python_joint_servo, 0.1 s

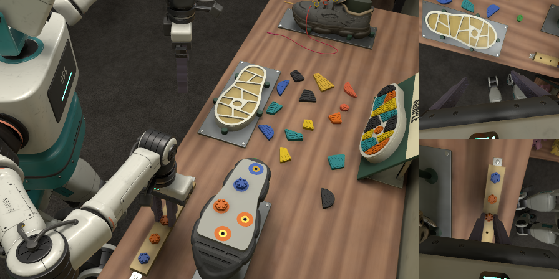R joints 107 55 -106 122 -83 84 -2, 381 -223 28, 0 0 -100, -92 39 0, 24. L joints 119 35 -94 100 -64 98 -114, 418 137 185, 0 0 -100, 0 -100 0, 128. Torso joints 241. Base. Camera 463 -767 897, 2 68 -74, 100 -1 2
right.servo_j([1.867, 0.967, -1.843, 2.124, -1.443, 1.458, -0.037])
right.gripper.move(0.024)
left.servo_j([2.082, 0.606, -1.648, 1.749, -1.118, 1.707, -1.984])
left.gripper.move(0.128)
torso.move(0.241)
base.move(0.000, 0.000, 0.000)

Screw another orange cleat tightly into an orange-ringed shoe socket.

right.servo_j([1.886, 0.967, -1.827, 2.122, -1.417, 1.480, -0.040])
right.gripper.move(0.015)
left.servo_j([2.082, 0.607, -1.648, 1.750, -1.118, 1.707, -1.983])
base.move(0.000, 0.000, 0.001)
